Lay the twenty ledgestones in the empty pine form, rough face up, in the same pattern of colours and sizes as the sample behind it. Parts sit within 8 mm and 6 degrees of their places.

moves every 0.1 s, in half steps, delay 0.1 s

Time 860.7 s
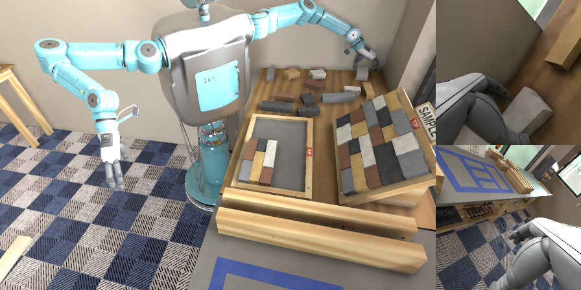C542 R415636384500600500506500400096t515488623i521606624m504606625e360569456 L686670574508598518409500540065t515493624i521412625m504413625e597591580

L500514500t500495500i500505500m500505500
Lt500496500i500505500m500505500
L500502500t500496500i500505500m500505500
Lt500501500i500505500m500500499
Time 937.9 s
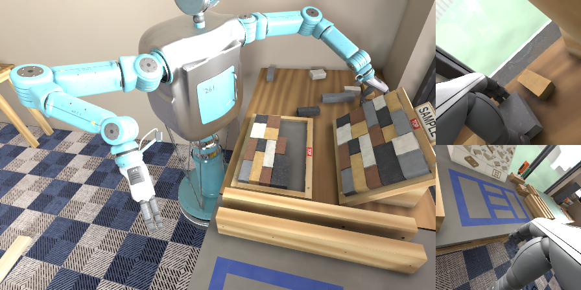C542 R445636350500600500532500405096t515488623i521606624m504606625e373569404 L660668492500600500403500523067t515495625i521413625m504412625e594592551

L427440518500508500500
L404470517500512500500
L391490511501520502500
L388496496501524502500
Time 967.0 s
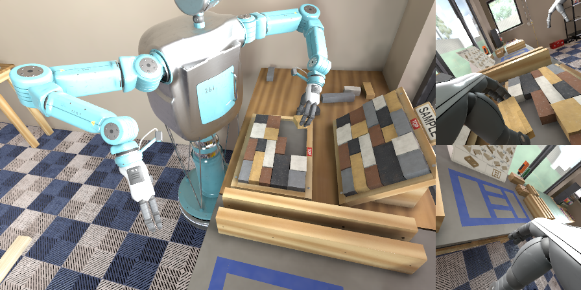C542 R445636350500600500532500405096t515488623i521606624m504606625e373569404 L568652451462590480506524597068t515495625i521412625m504412625e594591551

L461512423491528500500
L470510439492520502500e504530429
L483506461494512501500
L493502483
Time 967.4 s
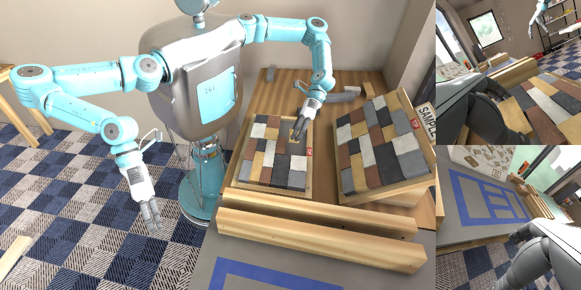C542 R445636350500600500532500405096t515488623i521606624m504606625e373569404 L559655435458589482525531592068t515495625i521412625m504412625e596599533

hold
hold
hold
L502514499
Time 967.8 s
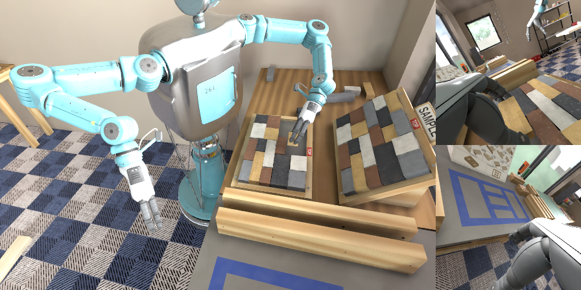C542 R445636350500600500532500405096t515488623i521606624m504606625e373569404 L558655433457588481527532591068t515495625i521412625m504412625e596600530

L503528498499502498500
L503536498
L502538499
L497534499
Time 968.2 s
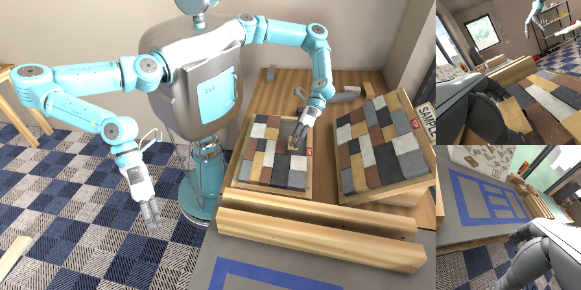C542 R445636350500600500532500405096t515488623i521606624m504606625e373569404 L559660432457589481528532591068t515495625i521412625m504412625e596604529

L495526498
L493520499
L496514500
L497508499
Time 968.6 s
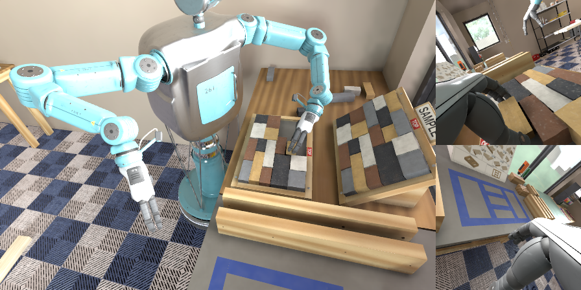C542 R445636350500600500532500405096t515488623i521606624m504606625e373569404 L557667432457589482528532591068t515495625i521412625m504412625e595608529

L500506500
hold
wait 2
L500502500t501484500i499511500m500506500
Lt499500500i500501500m500501500
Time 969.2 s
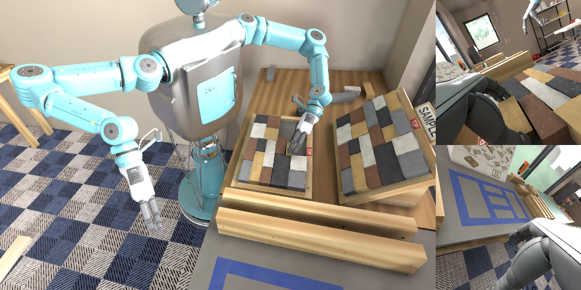C542 R445636350500600500532500405096t515488623i521606624m504606625e373569404 L557668432458589481528532591067t516495625i521412625m504412625e594609528

Lt500501500i500499500m500499500
Lt500501500i500499500m500498500
Lt500501500i500498500m500498500
Lt500502500i500498500m500497500
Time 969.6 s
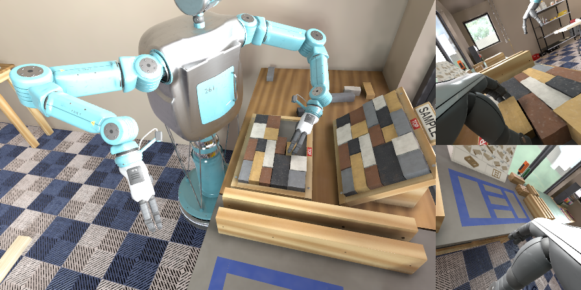C542 R445636350500600500532500405096t515488623i521606624m504606625e373569404 L557668432458589481528532591072t516497625i521410625m504411625e594609528

Lt499506500i500493500m500492500
Lt499504500i500495500m500491500
Lm500491500
Lm500499500
